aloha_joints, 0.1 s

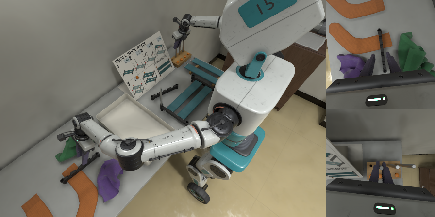R joints 93 36 -104 53 -91 64 -149, 691 -355 122, 34 -6 -94, -19 -98 0, 11. L joints 100 63 -119 66 -102 73 -87, 506 633 98, 4 41 -91, 100 -8 0, 42. Torso joints 370. Base. Camera -21 598 960, 39 -43 -81, -76 -65 -2
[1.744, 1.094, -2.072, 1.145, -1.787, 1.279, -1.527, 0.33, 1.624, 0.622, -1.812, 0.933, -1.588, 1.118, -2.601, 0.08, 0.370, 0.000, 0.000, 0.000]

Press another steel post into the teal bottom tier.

[1.746, 1.096, -2.071, 1.147, -1.788, 1.281, -1.527, 0.33, 1.683, 0.621, -1.859, 0.942, -1.543, 1.136, -2.603, 0.00, 0.370, 0.000, 0.000, 0.000]
